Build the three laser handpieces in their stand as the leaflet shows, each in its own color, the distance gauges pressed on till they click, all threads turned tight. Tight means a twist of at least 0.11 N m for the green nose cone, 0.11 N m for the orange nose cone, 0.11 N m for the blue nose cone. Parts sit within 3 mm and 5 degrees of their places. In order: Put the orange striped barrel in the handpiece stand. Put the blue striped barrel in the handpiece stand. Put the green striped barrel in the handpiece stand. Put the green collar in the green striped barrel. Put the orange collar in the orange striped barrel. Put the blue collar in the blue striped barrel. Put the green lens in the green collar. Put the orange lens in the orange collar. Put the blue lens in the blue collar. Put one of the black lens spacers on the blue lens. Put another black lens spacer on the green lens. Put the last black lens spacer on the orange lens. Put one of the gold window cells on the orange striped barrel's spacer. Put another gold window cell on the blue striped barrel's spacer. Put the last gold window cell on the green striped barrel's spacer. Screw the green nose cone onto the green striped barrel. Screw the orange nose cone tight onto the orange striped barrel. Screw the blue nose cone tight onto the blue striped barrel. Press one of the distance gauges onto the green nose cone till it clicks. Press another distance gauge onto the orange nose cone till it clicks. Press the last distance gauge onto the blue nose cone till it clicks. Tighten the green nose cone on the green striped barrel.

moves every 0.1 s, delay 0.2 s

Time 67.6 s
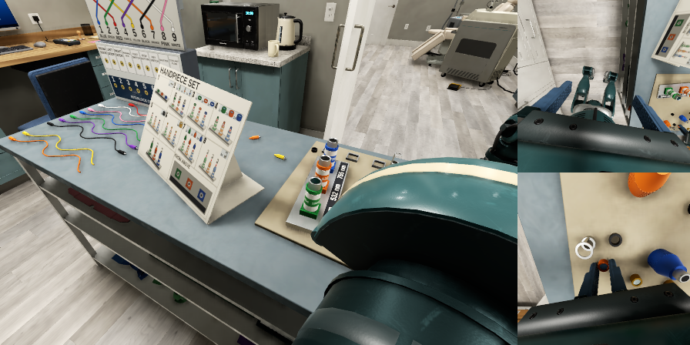C537 R627608352500600500403500524019e606518289 L438514283499600501569500573110e420474212 E453538

R497484501500500500494
R485475502
R472469505e495482493
R461470508e494482495
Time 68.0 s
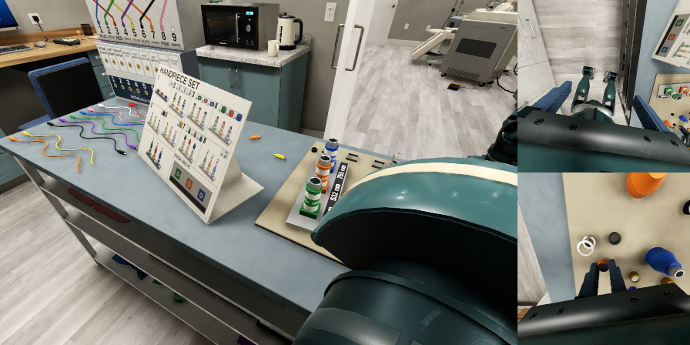C537 R626605352500600500403500524019e606516288 L438514283499600501569500573110e420474212 E453538

R453476509500501500500
R449481510
R448484511
R448485511
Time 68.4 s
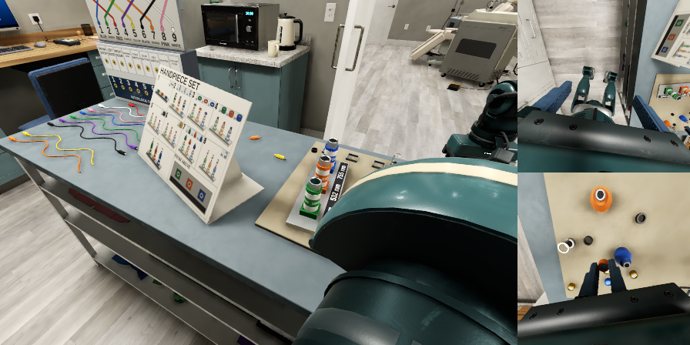C537 R611593355501600500403501525019e603508287 L438514283499600501569500573110e419474212 E453538

R447485510e494494512
R447484510500501501500e494496513
R449484510
R448485510
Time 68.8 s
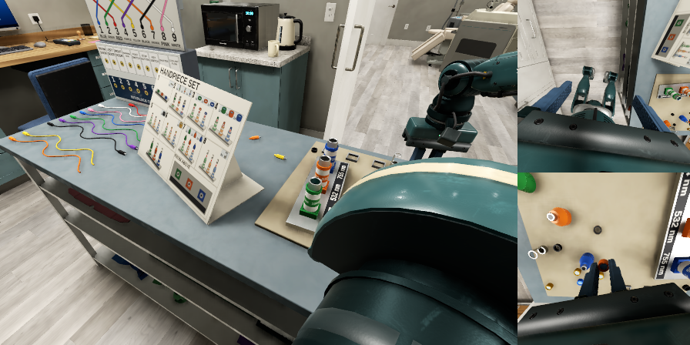C537 R588586360501600500403501525019e599503291 L438514283499600501569500573110e420474212 E453538

R447485510500500501500
R447485511
R448485510
R450488510500501501500
